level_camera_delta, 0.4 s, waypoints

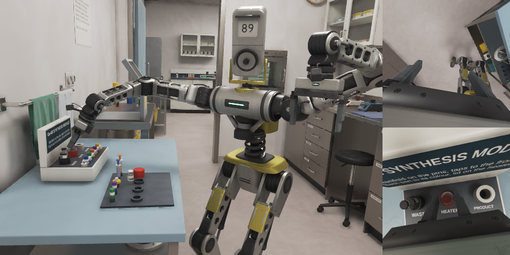R -503 353 1235, -49 87 -7, -14 0 99, 36. L 338 150 789, 0 100 0, -74 0 68, 110. Base. Camera 1268, 1 21 98, 100 -3 0

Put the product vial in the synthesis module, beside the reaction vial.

R504489501500500500501 L500500500 B500500500
